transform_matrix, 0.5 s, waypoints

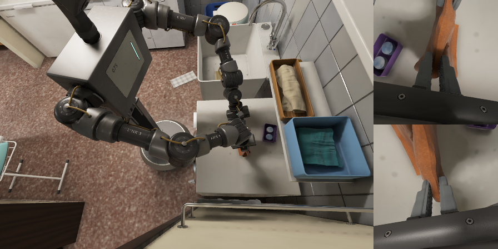R 688 -96 130, 29 11 -95, 90 31 31, 12. L 655 1 133, 43 -46 -78, -90 -31 -31, 12. Base. Camera 564 -398 1042, -22 35 -91, 95 27 -12
right matrix: -0.330 0.898 0.292 0.688 0.944 0.312 0.107 -0.096 0.005 0.311 -0.950 0.130; gripper: 0.012
left matrix: 0.099 -0.896 0.433 0.655 -0.831 -0.314 -0.459 0.001 0.547 -0.315 -0.776 0.133; gripper: 0.012
base: 0.000 0.000 0.000

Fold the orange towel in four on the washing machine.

right matrix: -0.329 0.878 0.347 0.660 0.944 0.304 0.127 -0.105 0.006 0.370 -0.929 0.119; gripper: 0.010
left matrix: 0.070 -0.877 0.475 0.627 -0.844 -0.306 -0.441 -0.007 0.532 -0.370 -0.762 0.122; gripper: 0.009
